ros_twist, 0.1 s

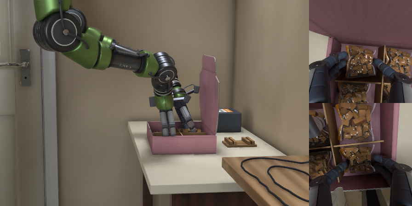R 482 -82 44, 12 -4 -99, -28 -96 0, 63, tips 0 -41 146, 12 39 147, -12 39 147. L 600 -1 47, 41 -12 -91, -27 -96 0, 65, tips 0 42 146, 12 -40 147, -12 -41 147. Base. Camera -86 -1463 366, 35 93 -14, 94 -35 1

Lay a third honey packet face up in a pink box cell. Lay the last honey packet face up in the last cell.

right_twist: {linear: {x: -0.004, y: 0.001, z: 0.042}, angular: {x: 0.00, y: 0.00, z: 0.00}}
right_gripper: {position: 0.072}
right_thumb: {thumb_x: 0.000, thumb_y: 0.000, thumb_z: 0.000}
right_index: {index_x: 0.000, index_y: 0.000, index_z: 0.000}
right_middle: {middle_x: 0.000, middle_y: 0.019, middle_z: 0.000}
left_twist: {linear: {x: 0.005, y: -0.003, z: 0.037}, angular: {x: 0.00, y: 0.00, z: 0.00}}
left_gripper: {position: 0.074}
left_thumb: {thumb_x: 0.000, thumb_y: 0.015, thumb_z: 0.001}
left_index: {index_x: 0.000, index_y: -0.018, index_z: 0.000}
left_middle: {middle_x: 0.000, middle_y: -0.022, middle_z: -0.001}
cmd_vel: {linear: {x: 0.000, y: 0.000}, angular: {z: 0.00}}
